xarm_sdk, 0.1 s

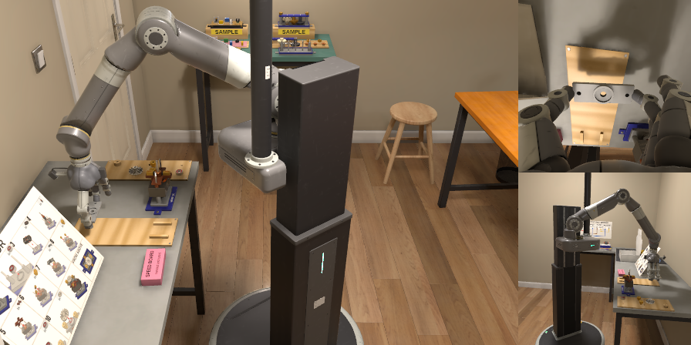R 358 519 901, 2 0 -100, 84 -54 2, 100, tips 0 -65 176, 30 97 175, 0 58 178, -30 96 176. Base. Camera -1010 834 1863, 69 -49 -54, -58 -82 -1
arm.set_servo_cartesian([357.9, 519.4, 900.9, 178.9, -0.5, 57.3])
arm.set_gripper_position(560)
arm.move_thumb(0.0, -65.2, 175.5)
arm.move_index(30.3, 97.2, 175.4)
arm.move_middle(0.0, 58.4, 178.0)
arm.move_ring(-30.3, 96.3, 175.5)
base.move(0.0, 0.0, 0.0)

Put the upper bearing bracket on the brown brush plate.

arm.set_servo_cartesian([363.1, 468.8, 927.8, 179.2, 0.0, 56.5])
arm.set_gripper_position(479)
arm.move_thumb(0.0, -54.4, 176.6)
arm.move_index(30.3, 95.4, 176.4)
arm.move_middle(0.0, 40.8, 177.2)
arm.move_ring(-30.3, 95.4, 176.0)
